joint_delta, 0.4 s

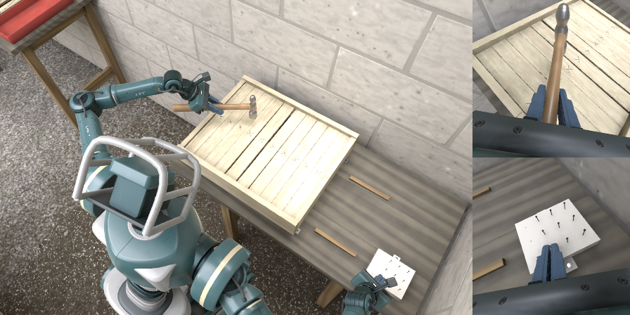R joints 89 109 -118 110 -136 22 47, 377 -573 44, 70 -19 -69, -26 -97 0, 3. L joints 92 62 -87 105 -78 51 -16, 533 188 215, 41 -57 -72, -82 -58 -1, 21. Torso joints 259. Base. Camera -81 -406 1287, 38 34 -86, 60 -80 -5

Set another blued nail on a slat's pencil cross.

R459523619563597565422502 L498502503500504495497479 B500500500
